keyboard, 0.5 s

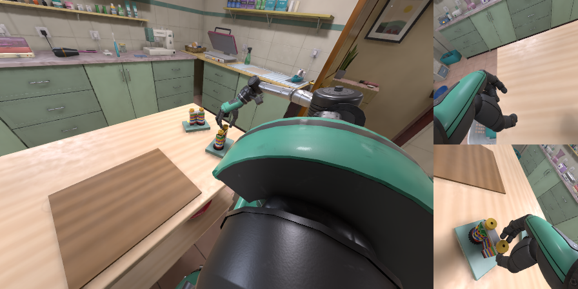R 91 372 607, 0 100 0, -99 0 -14, 31, tips 15 24 124, 24 70 126, 6 69 125, -9 40 62, -22 40 56. L -576 294 -112, 12 97 22, 87 0 -49, 31, tips 15 -15 124, 15 -79 125, 6 -44 74, -10 -40 66, -21 -39 60. Base. Head -61 36. Camera 1295, 8 63 77, 99 -12 0

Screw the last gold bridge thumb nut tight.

R> q33 x10 thumb 0 5 0 index 0 -4 0 middle 0 -5 0 ring 0 1 3 little 1 0 3
